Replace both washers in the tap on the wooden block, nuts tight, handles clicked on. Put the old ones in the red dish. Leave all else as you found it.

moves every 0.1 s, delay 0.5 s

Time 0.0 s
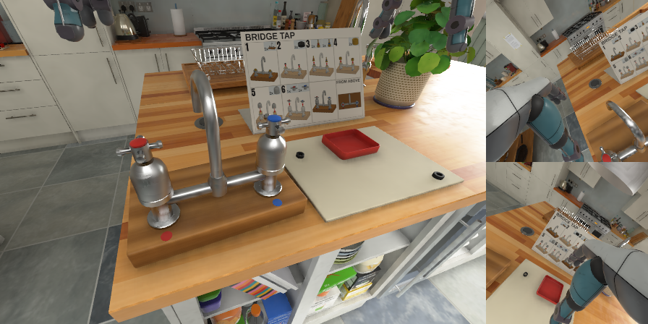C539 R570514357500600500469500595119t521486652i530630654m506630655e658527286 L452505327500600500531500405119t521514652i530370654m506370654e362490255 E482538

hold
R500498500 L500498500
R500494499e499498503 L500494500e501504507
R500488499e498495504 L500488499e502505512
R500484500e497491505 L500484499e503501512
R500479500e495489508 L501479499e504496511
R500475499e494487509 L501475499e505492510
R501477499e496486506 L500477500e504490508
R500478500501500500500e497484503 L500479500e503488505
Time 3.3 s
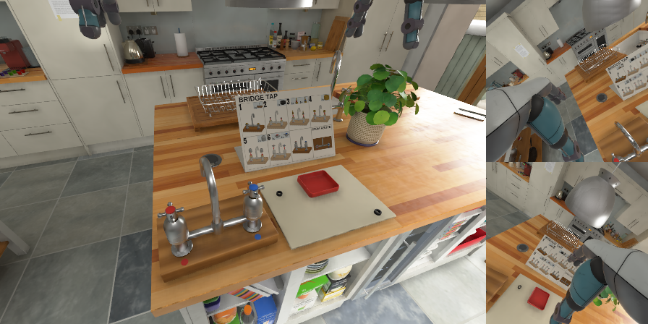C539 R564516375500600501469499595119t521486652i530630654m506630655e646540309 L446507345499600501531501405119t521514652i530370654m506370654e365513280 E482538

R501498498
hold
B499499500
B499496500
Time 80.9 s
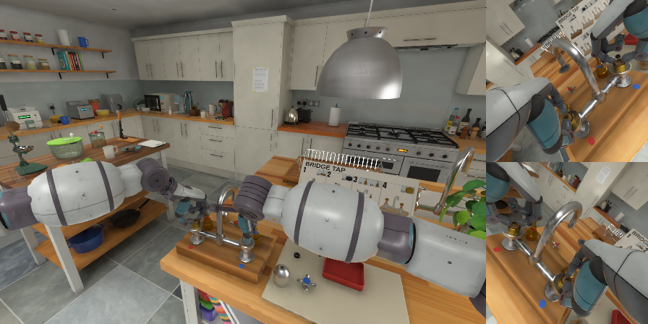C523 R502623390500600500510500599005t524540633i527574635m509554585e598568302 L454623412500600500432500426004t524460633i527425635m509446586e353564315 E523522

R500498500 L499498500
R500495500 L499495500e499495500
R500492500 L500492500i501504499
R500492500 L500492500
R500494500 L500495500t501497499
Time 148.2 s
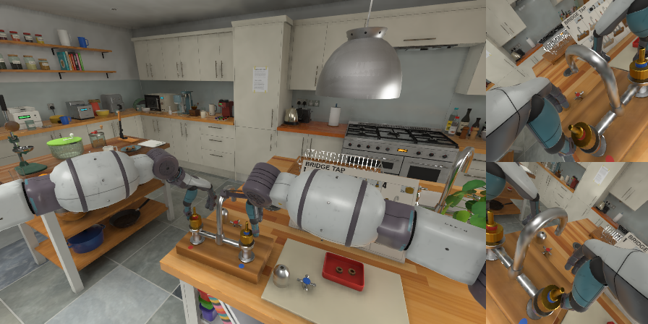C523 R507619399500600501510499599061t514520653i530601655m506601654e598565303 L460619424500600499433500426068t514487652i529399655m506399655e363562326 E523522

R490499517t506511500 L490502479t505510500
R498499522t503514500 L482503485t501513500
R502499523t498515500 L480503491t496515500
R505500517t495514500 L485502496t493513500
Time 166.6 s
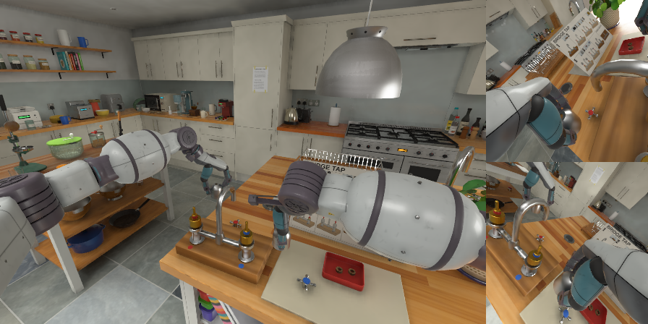C523 R524606377499600500511500599044t521525653i530589654m505589654e621561287 L470607444499600501412499452043t521476653i530412655m506413654e386561343 E523522

R472506516 L483495460499488500500
R483524510 L489520475499493500500
R494537505e494522502 L496540490
R500539502e500524499 L500545499
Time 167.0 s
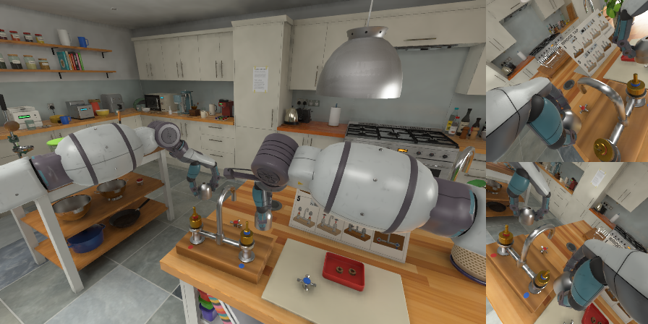C523 R510595384500600499511501599044t521525653i530589654m505589654e609554297 L462596424500600501423500436043t521476653i530412655m506413654e366556329 E523522

R502529502e501517498 L501532501t503480496
R501513500e501508499 L500516500
Rt500519496 L499505499500500500500
hold
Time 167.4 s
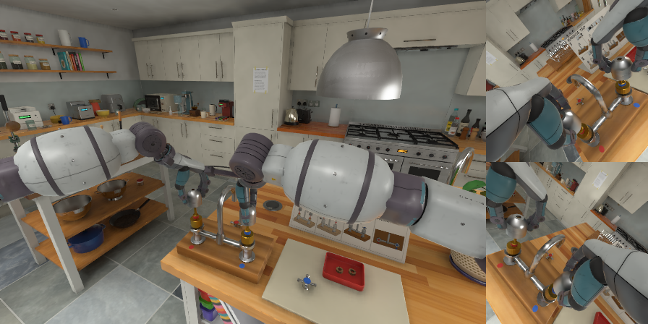C523 R501600391500600500511500599044t521525653i530589654m505589654e598553305 L456598412500600501433501426043t521476653i530412655m506413654e354554318 E523522

R500500499
L501500500
hold
hold
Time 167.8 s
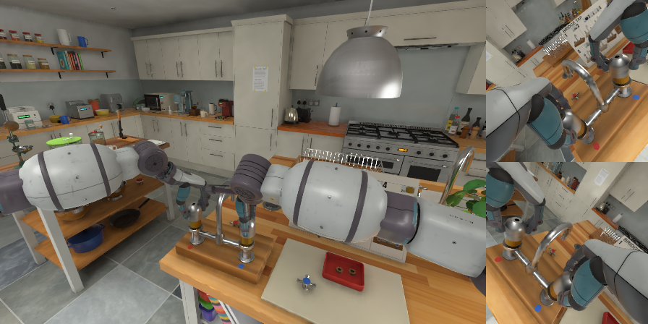C523 R500610390500600500511500599044t521525653i530589654m505589654e597560303 L455610411500600500432500426043t522476653i531412655m506413654e353556315 E523522

R500500500
hold
R500501500
hold
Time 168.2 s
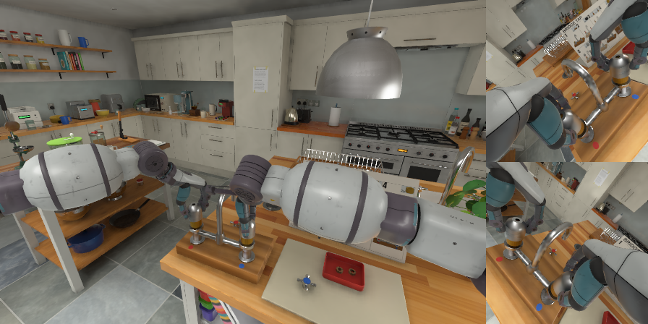C523 R500610390500600500511500599044t521525653i530589654m505589654e598561304 L455610411500600500433500426043t522476653i531412655m506413654e353556316 E523522

hold
R500499500
R499499500 L501500500
R499504500 L501505500
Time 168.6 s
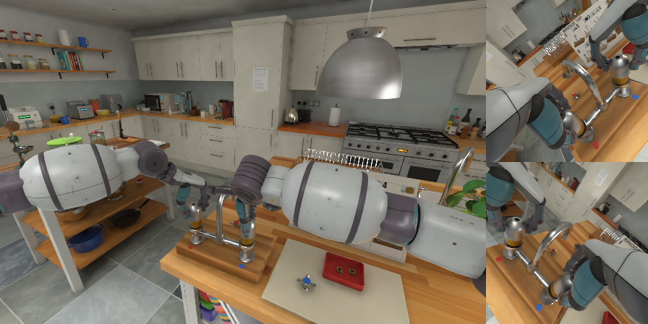C523 R500610390500600500511500599044t521525653i530589654m505589654e598561304 L455610411500600500433500426043t522476653i531412655m506413654e353556316 E523522

R499510500 L500510500
R500509500 L500509500
L500503500
hold
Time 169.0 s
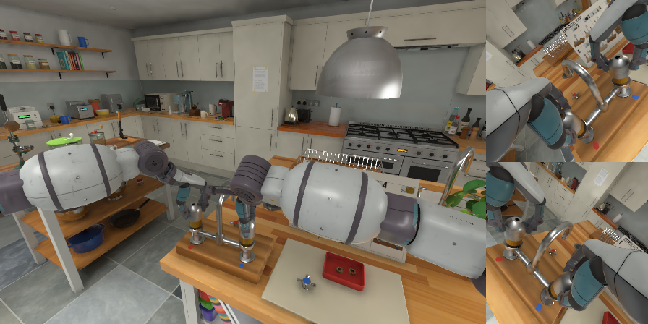C523 R500610390500600500511500599044t520525653i530589654m505589654e597561304 L456610411500600500433500426043t522476653i531412655m506413654e353556316 E523522

hold
hold
hold
hold
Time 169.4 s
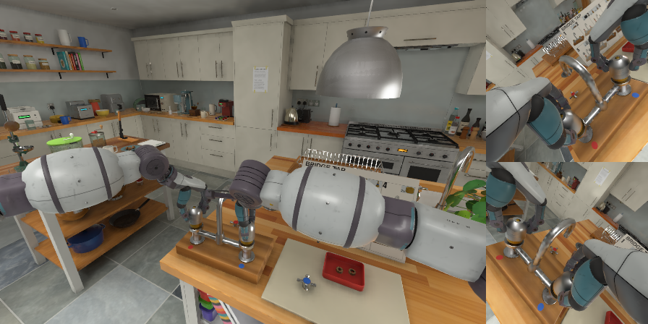C523 R500613390500600500511500599044t520525653i530589654m505589654e597562303 L456613411500600500433500426043t522476653i531412655m506413654e353557316 E523522

R499498500
hold
Rt502520496m501493498
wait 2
R501503500 L500502500
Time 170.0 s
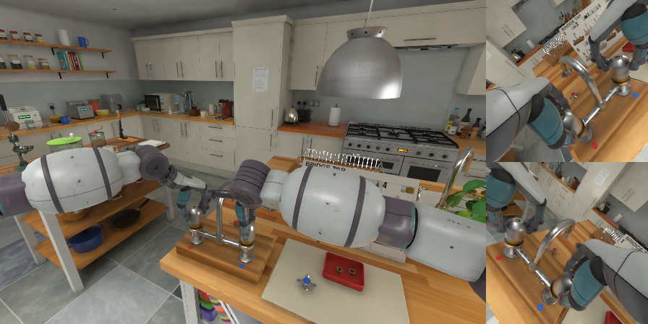C523 R500613390500600500511500599044t520525653i530589654m505589654e597562304 L456613411500600500433500426043t522476653i531412655m506413654e353557316 E523522

R500505500 L500505500
R500504500
hold
hold
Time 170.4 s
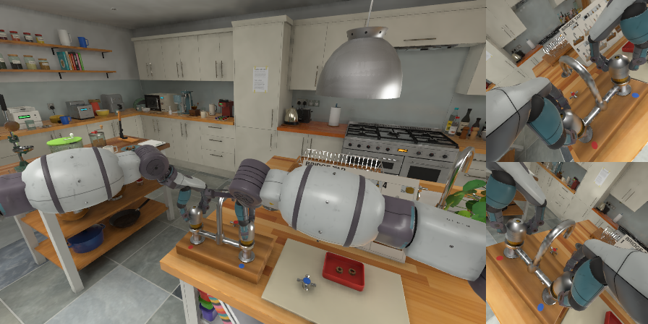C523 R500613390500600500511500599044t521525653i530589654m506589654e597562304 L456613411500600500433500426043t522476653i531412655m506413654e353557316 E523522

hold
R500505500 L500505500
R500510500 L500510500
R500512500 L500512500
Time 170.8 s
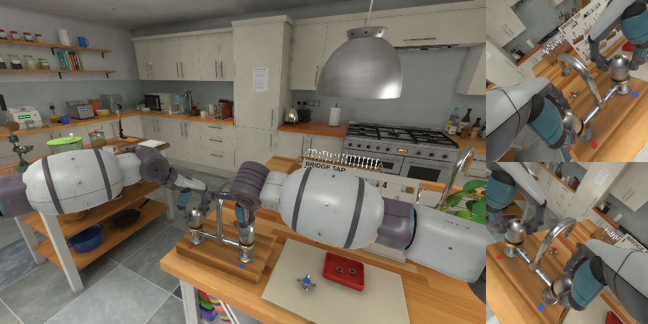C523 R500614390500600500511500599044t521525653i530589654m506589654e597563304 L456614411500600500433500426043t522476653i531412655m506413654e353557316 E523522

R500510500t502515498i500491499m500495499 L500510500t502485498i499511498m500505499
Rt501505500i500497500m500498500 Lt500495500i500504500m500502500
Rt500499500i500500499m500501500 Lt500501500i500499500m500499500
Ri500500499
Ri500501500m500501500 Li500499500m500499500
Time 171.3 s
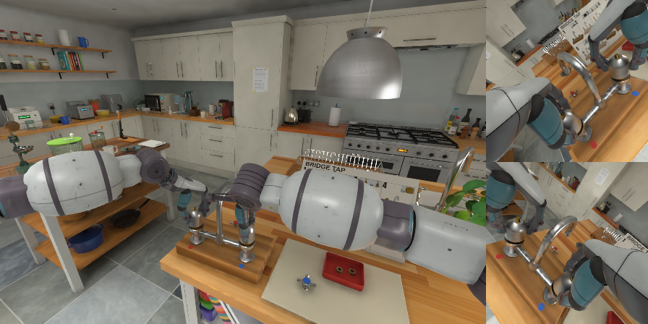C523 R500617390500600500511500599044t521525653i530589654m506589654e597564304 L456617411500600500433500426043t522476653i531412655m506413654e353558316 E523522

Rt500499500m500501500 Lt500501500i500499500m500499500
R500498500t500498500i500503500m500503500 L499498500t500503500i500497500m500497500
R500489500t500494500i500506500m500507500 L500489500t500506500i500491500m500491500
R500478500t500491500i500509500m500510500 L500477500t500509500i500490500m500489500e500493500
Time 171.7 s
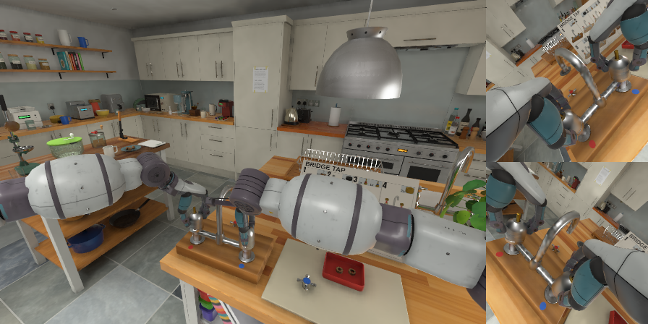C523 R500618390500600500511500599046t521524654i530590655m505590655e597565304 L456618411500600500433500426045t522477653i531411655m505413655e353558316 E523522

R500465500t500494500i500508500 L500465500t500506500m500491500e500489501
R500459499 L500459500t500502500
R500464499 L501465500i499499500
R500471501t501500500 L501471501t500499500
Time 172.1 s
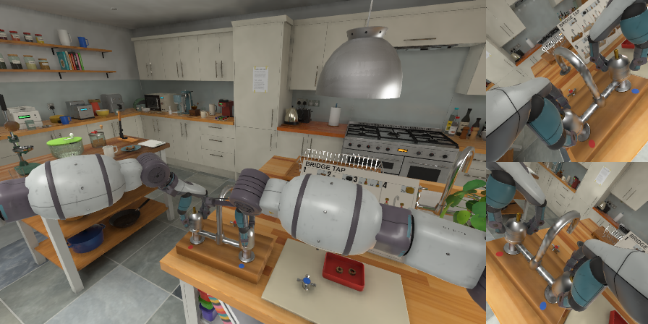C523 R500618390500600500511500599049t521522653i530591655m505592655e597565303 L456618411500600500433500426049t522479653i531409655m505411654e353558316 E523522

R500486500 L500486500
hold
hold
hold
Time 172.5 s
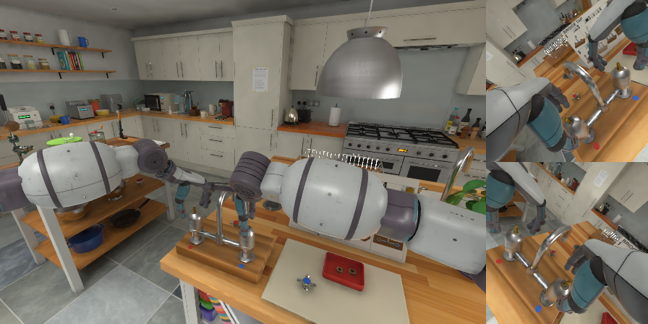C523 R500606390500600500511500599066t521515653i530601654m505601655e597558304 L455606411500600500433500426067t522486653i531399655m505400654e353555316 E523522

L500499500
Lt500503500i499496500m500505498
Lt500511501i497486501m501522487
Lt500521500i494477499m502539466
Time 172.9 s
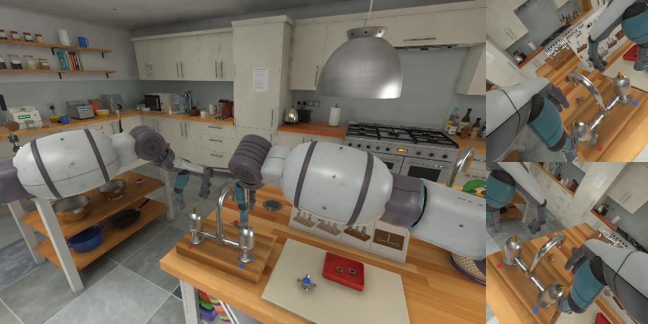C523 R500598390500600500511500599066t521515653i530601654m505601655e597554304 L456598411500600500433500426066t522486653i530399655m505399654e353554316 E523522

Lt500523499i493479498m503538449
Lt500517498i495486497m503520457
Lm501507475
Lm500502490
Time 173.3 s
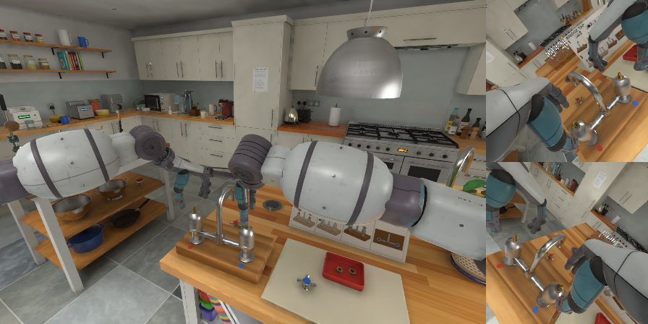C523 R500598390500600500511500599066t521515653i530601654m505601655e597554304 L456598411500600500433500426067t522487653i529397655m505403653e353554316 E523522

hold
hold
Rt500497500i499504501m500494498
Rt500488501i496514501m501478486
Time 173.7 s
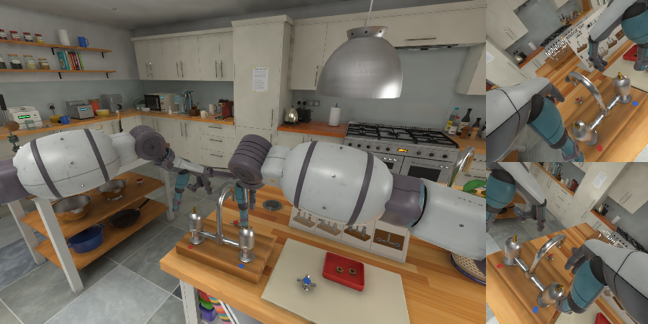C523 R500598390500600500511500599066t521515653i530601654m505601655e597554304 L456598411500600500433500426085t521513652i522371653m509444597e353554316 E523522

Rt500479500i494518500m502461465
Rt500476498i493522497m503462449
Rt500483497i495515497m503480458
Rt500491498m501493475
Rm500498490
